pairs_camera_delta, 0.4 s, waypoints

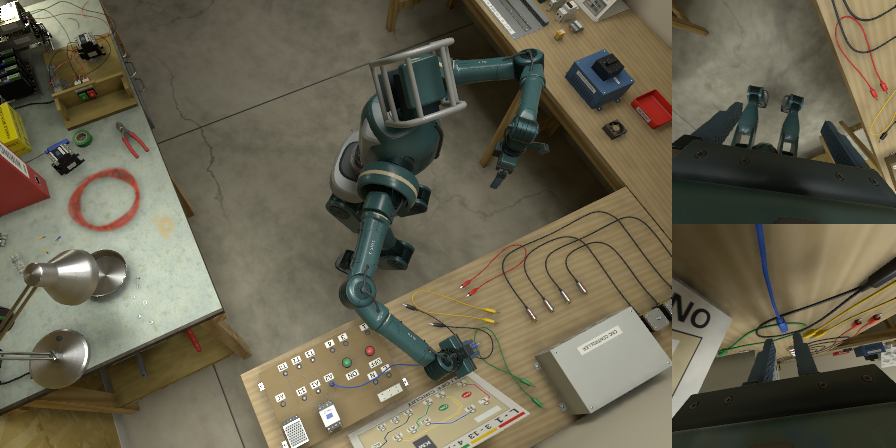R 416 379 1462, 66 -5 75, -45 -83 34, 26. L 502 -169 1475, -1 40 92, -34 86 -38, 110. Base. Camera 1532, 1 -40 -92

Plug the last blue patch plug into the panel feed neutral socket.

R: position x=+9 y=+6 z=+31 rotation rx=-0.1 ry=-0.6 rz=-0.6 | L: position x=+0 y=+0 z=+0 | base forward=+0 left=+0 turn_left=+0.0
